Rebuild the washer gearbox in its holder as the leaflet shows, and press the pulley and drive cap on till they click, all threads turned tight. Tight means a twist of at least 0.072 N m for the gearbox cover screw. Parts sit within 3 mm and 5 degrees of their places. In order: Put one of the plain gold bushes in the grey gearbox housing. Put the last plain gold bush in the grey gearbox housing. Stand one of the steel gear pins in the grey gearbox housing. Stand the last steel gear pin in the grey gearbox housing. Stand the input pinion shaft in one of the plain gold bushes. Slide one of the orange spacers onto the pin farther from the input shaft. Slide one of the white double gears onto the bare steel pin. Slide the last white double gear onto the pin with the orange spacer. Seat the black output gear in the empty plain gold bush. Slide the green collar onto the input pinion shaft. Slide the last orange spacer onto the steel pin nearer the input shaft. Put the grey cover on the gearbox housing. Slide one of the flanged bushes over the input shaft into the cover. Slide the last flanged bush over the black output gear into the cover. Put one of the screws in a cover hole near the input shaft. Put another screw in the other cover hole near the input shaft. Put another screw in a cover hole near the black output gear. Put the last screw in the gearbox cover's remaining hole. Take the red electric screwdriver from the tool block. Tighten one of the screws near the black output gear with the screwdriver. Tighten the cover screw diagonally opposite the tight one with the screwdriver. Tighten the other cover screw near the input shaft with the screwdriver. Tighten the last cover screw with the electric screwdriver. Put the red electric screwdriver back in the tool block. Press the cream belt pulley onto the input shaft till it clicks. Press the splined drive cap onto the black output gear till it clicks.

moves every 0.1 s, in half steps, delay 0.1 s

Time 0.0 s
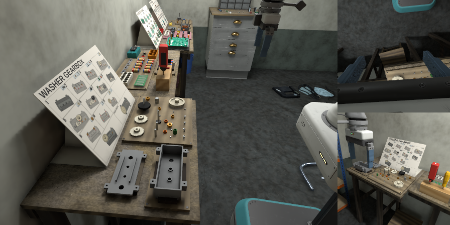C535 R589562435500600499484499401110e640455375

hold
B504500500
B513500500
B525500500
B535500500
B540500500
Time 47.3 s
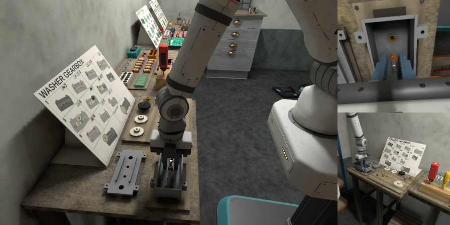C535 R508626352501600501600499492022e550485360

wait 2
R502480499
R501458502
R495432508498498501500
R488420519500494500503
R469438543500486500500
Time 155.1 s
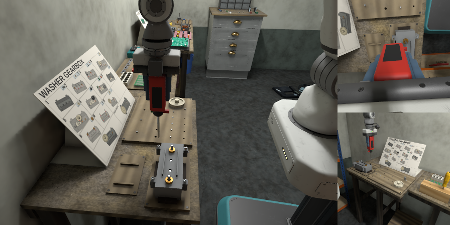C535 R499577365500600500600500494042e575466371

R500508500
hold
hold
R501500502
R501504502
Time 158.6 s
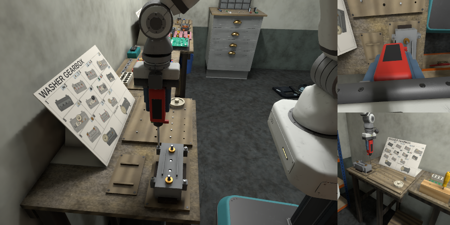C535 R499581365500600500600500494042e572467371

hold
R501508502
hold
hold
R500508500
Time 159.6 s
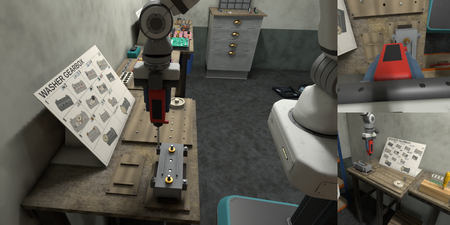C535 R499582365500600500600500495042e572467371

R500508500
hold
hold
hold
hold
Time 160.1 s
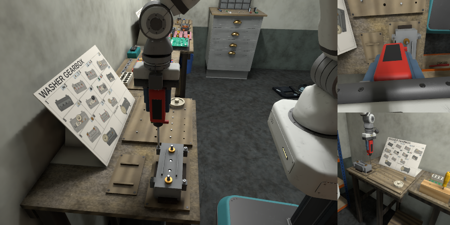C535 R499582365500600500600500496042e572467371

hold
R501510502
R501510502500506500500
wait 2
R500506500
R500502500500504500500
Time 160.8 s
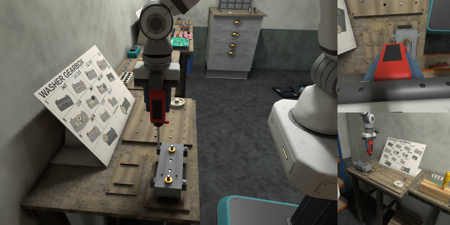C535 R499582365500600500600500496042e572467371

R500500500500494500500
R501500502500486500500
R501494502500486500500
R500488500
R500484500
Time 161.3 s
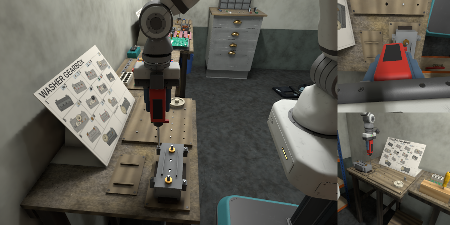C535 R499581365501600500600499504042e573467371

R502484499
hold
R500494500
hold
R500498500
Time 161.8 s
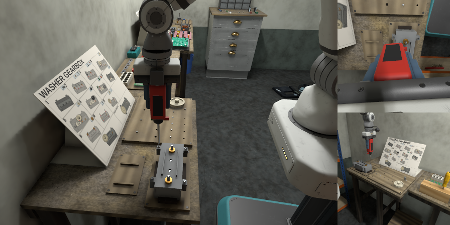C535 R499579365501600500600499504042e574467371

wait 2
R507490489500502500500
R516482473
R532484448500504500500
R543492426500506500500
R551496415500508500500
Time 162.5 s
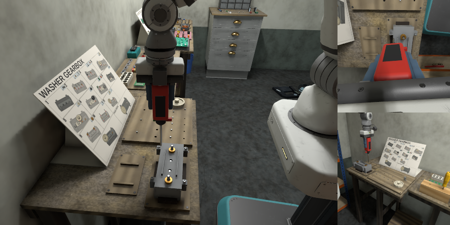C535 R504577355500600500600500500042e579464367

R552494410500508500500
R551494413500506500500
R547498419500506500500
R535506440
R521510464497504499500
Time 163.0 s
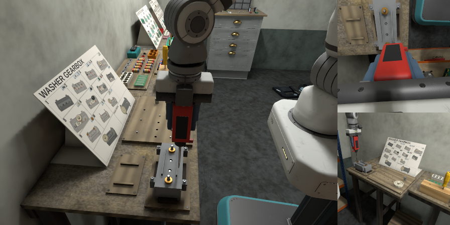C535 R517577334500600501600500495042e585462361

R508508486
R503502497
hold
hold
R498502501
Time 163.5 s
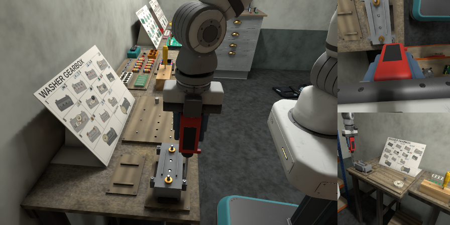C535 R518578333501600500600499494042e585462360

R497506499
R497510499
R499510498
R502512499
R502512499
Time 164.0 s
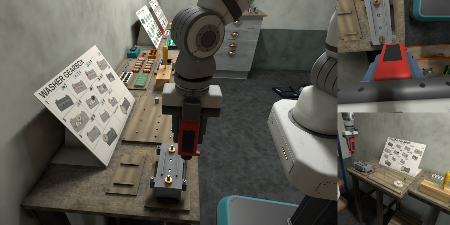C535 R517581332501600500600499494042e583463359

hold
R500512500
hold
R501512502500500500500
hold
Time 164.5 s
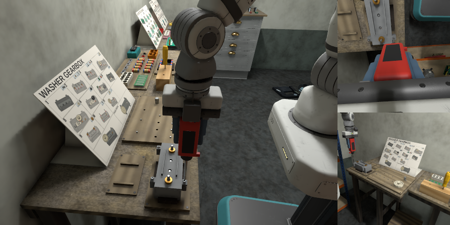C535 R517581332500600500600500494042e583463359

hold
R500512500
hold
hold
hold
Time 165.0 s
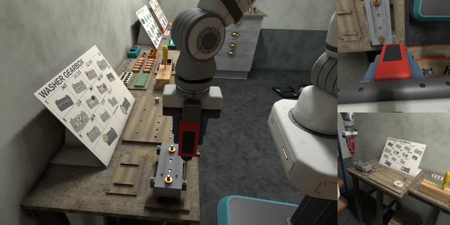C535 R517581332500600500600500494042e583463359

hold
hold
hold
hold
R501510502
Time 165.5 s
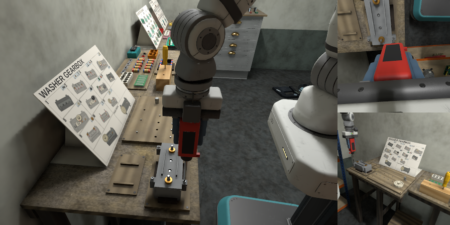C535 R517581332500600500600500494042e583463359

hold
hold
R500510500
hold
hold
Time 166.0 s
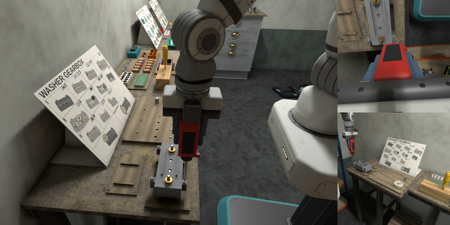C535 R517581332500600500600500494042e583463359

hold
hold
hold
hold
hold
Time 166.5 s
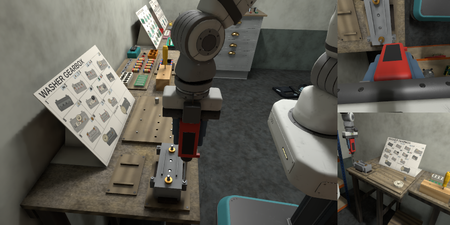C535 R517582332500600500600500494042e583463359

hold
R501508502
hold
R500508500
hold
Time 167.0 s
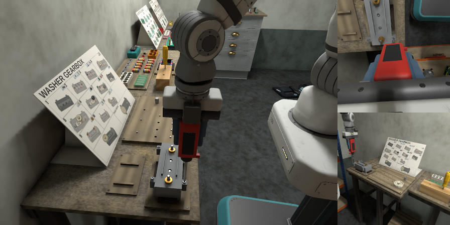C535 R518582332500600500600500494042e583463359

hold
hold
hold
hold
hold
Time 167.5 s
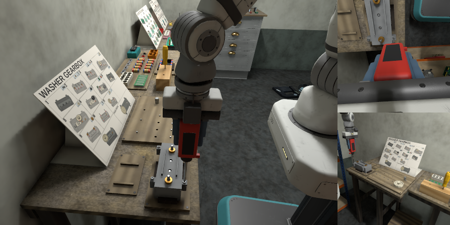C535 R517582332500600500600500496042e583464359

hold
hold
hold
hold
R501510502
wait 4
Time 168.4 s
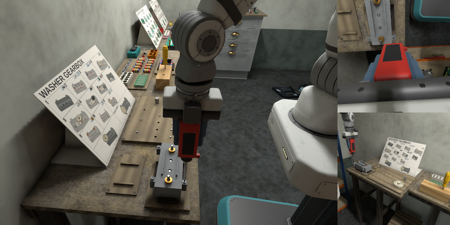C535 R518582332500600500600500495042e583463359

hold
R500506500
R500502500500502500500
R500500500500492500500
R500500500500484500500
R500494500500486500500
R500488500
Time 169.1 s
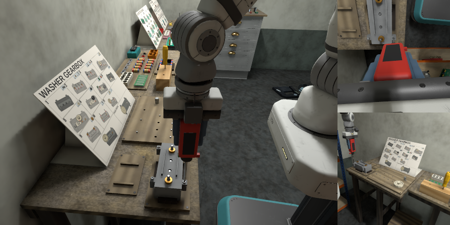C535 R517581332500600500600500503042e583463359

R500484500
R501484502
hold
R500496500
hold
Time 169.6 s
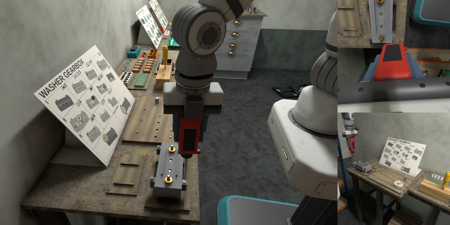C535 R517579333500600500600500503042e584463360

hold
R494482500
R482470503500502500500
R453468505500506500500
R426480506500510500500
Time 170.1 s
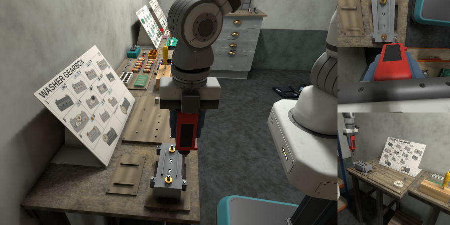C535 R513575333500600500600500501042e583463360

R413494507500512500500
R417504507500510500500
R446516505500506500500
R475526503501504502500
R496518501
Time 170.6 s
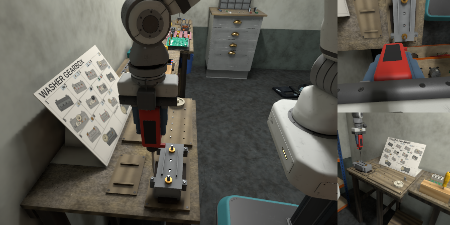C535 R496577334501600500600499494042e571470358

R502504499
hold
R500498500
hold
R500502500
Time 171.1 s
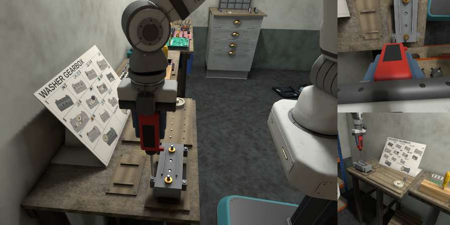C535 R496578334500600500600500494042e570470358

R500506500
R500510500
R502510499
R503512501
R502510499
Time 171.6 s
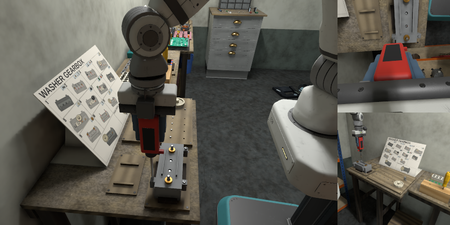C535 R496580334500600500600500494042e569470358

R500512500
R500512500
hold
hold
hold
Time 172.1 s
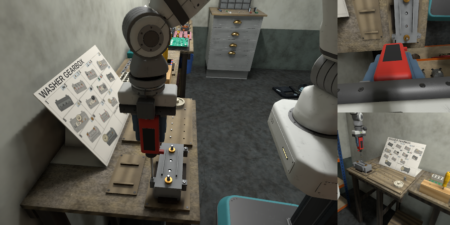C535 R496581334500600500600500494042e569471358

hold
hold
R500512500
hold
hold
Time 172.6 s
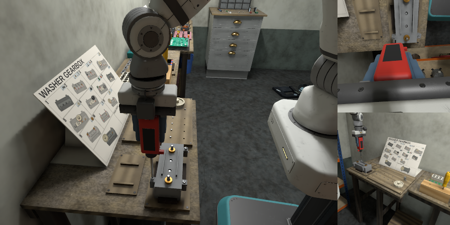C535 R496581334500600500600500494042e569471358

hold
hold
hold
hold
hold
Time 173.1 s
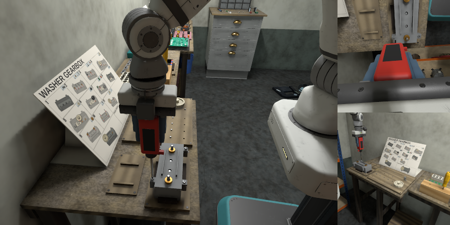C535 R496581334500600500600500494042e569471358

hold
R500510500
hold
hold
hold
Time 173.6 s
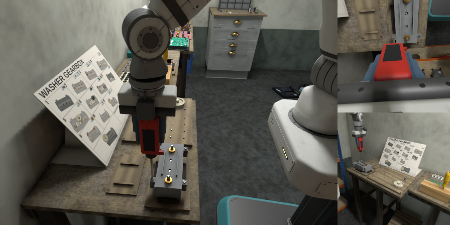C535 R496581334500600500600500494042e569471358

hold
R501510502
hold
hold
R500510500
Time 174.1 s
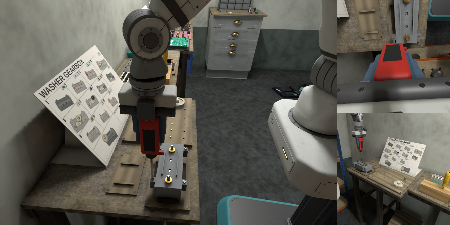C535 R496581334500600500600500494042e569471358

hold
hold
hold
hold
hold
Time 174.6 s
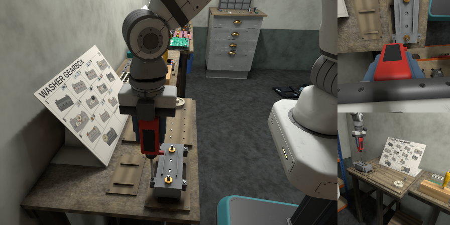C535 R496582334500600500600500494042e569471358

hold
hold
hold
hold
R500508500
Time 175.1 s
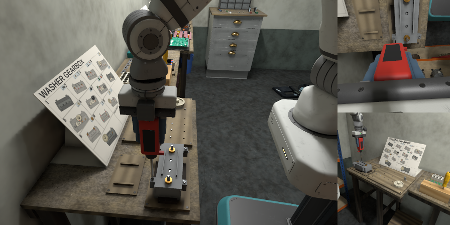C535 R496582334500600500600500495042e569471358

hold
hold
hold
hold
hold
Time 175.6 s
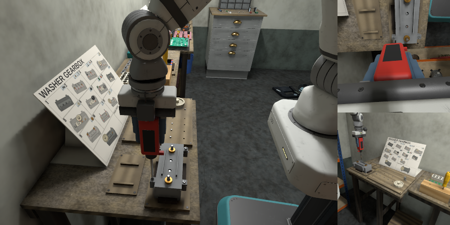C535 R496582334500600500600500496042e568471357

R503510501
hold
hold
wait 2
R500506500
R500502500499502498500
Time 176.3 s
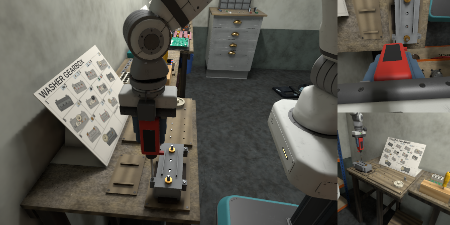C535 R496582334500600500600500495042e569471358

R500500500499494498500
R500500500500484500500
R502494499500486500500
R502488499
R500484500
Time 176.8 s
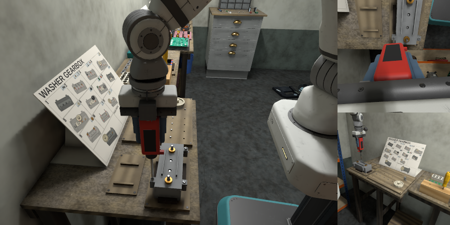C535 R496581334500600500600500503042e569471358

R500484500
R500490500
R500494500
hold
hold
R511490511
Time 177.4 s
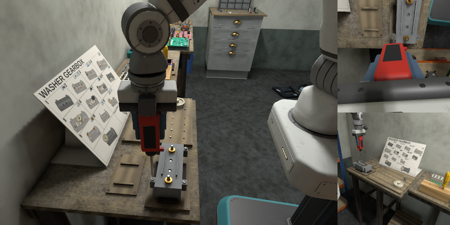C535 R496579334500600500600500503042e570470358

R520484525500502500500
R539484547500504500500
R554490565500506500500
R565494576500508500500
R565494578500508500500
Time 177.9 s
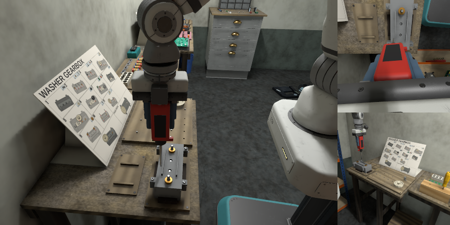C535 R505577345500600500600500500042e580464365

R565496576502508499500
R561498571502506499500
R546504553501504497500
R527510533
R509508514500502500500
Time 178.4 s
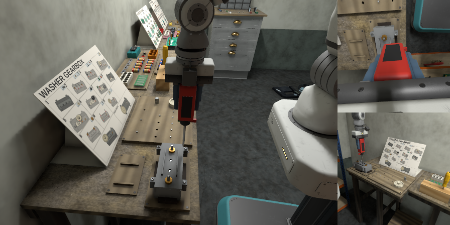C535 R520578363501600500600499494042e590460370

R503502503
hold
R500498500
hold
hold
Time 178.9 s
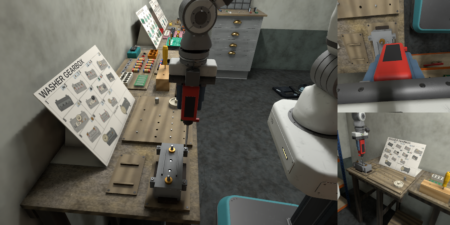C535 R520578363500600500600500494042e590460371

R502502499
R502506499
R502510499
R501510502
R500512500
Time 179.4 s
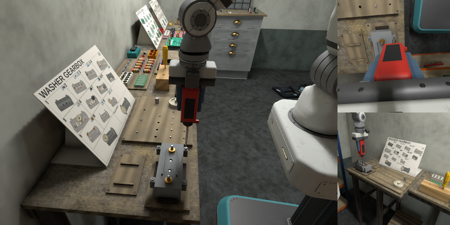C535 R520580363500600500600500494042e589460371

R500510500
R500512500
hold
hold
hold
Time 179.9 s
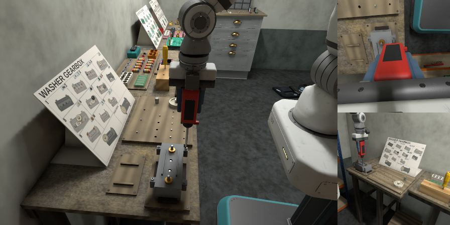C535 R520581363500600500600500494042e588460371

hold
hold
hold
hold
hold
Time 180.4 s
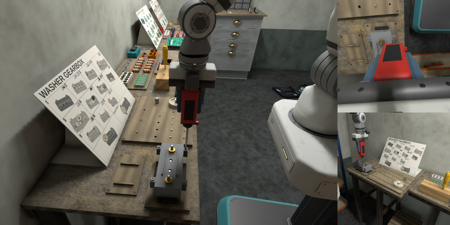C535 R520581363500600500600500494042e588460370

R500512500
hold
hold
hold
hold
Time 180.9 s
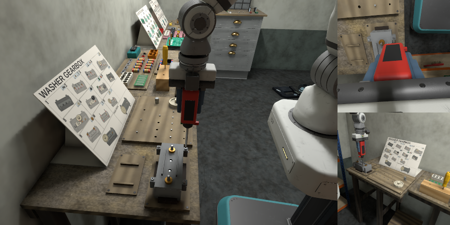C535 R520581363500600500600500494042e588460370

hold
hold
hold
hold
hold
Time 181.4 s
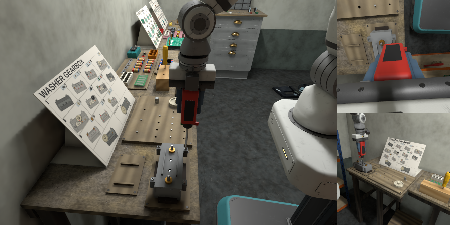C535 R520581363500600500600500494042e588460370

hold
hold
hold
hold
R500508500
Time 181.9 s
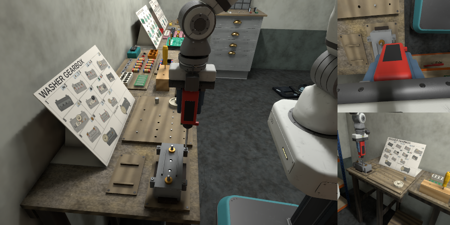C535 R520581363500600500600500494042e588461370

hold
hold
R500508500
hold
hold
